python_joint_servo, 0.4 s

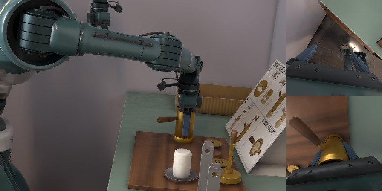R joints 82 7 -102 56 -90 75 74, 558 -39 851, 1 0 -100, 40 91 0, 58. L joints -27 115 25 101 111 -82 20, 413 424 1050, 0 0 -100, 0 -100 0, 110. Torso joints 404. Base. Camera -181 -1300 1328, 41 88 -25, 91 -40 7
right.servo_j([1.437, 0.124, -1.775, 0.985, -1.565, 1.313, 1.290])
right.gripper.move(0.058)
left.servo_j([-0.471, 1.999, 0.429, 1.754, 1.932, -1.428, 0.347])
left.gripper.move(0.110)
torso.move(0.404)
base.move(0.000, 0.000, 0.000)

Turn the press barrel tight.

right.servo_j([1.410, 0.119, -1.778, 0.959, -1.571, 1.292, 1.702])
right.gripper.move(0.046)
left.servo_j([-0.483, 2.009, 0.435, 1.742, 1.940, -1.426, 0.342])
torso.move(0.403)
